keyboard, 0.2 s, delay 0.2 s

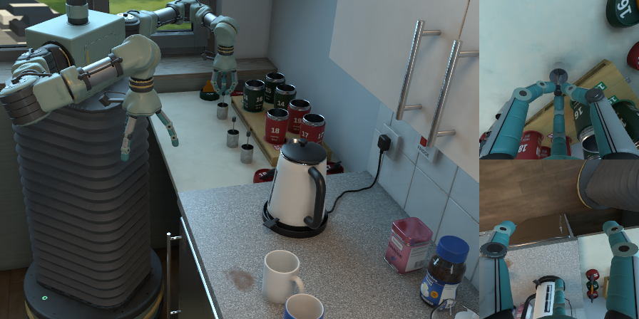R -203 703 1252, 0 100 0, 40 0 92, 142, tips 0 -82 147, 71 41 147, -71 41 147. L -6 860 1968, 0 100 0, -4 0 100, 12, tips 0 11 147, 13 -8 147, -14 -8 146. Base. Camera 1827, 3 51 86, 100 -6 0

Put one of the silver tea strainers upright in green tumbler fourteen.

L> r6 x12 thumb 0 -4 -2 index -4 2 -2 middle 4 2 -2
